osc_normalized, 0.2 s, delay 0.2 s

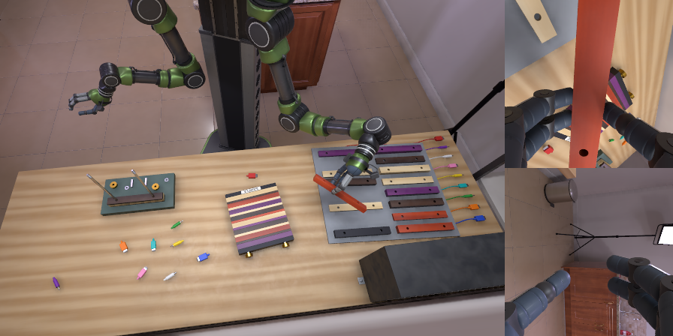R 359 -550 968, 62 -74 -26, 17 -20 97, 34, tips 0 -26 146, 12 25 146, -12 25 146. L 405 577 1023, 52 -31 -80, 83 -3 55, 22, tips 0 19 144, 12 -20 146, -12 -20 146. Base. Camera 878 432 1923, -45 -15 -88, -32 95 0

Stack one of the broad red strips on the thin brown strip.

[0.002, 0.001, 0.000, 0.000, 0.000, 0.000, 0.46, 0.000, 0.000, 0.000, 0.000, 0.000, 0.000, 0.000, 0.000, 0.000, 0.280, -0.163, 0.126, -0.047, -0.193, -0.085, 0.88, 0.000, 0.000, 0.000, 0.000, 0.000, 0.000, 0.000, 0.000, 0.000, 0.000, 0.000, 0.000]
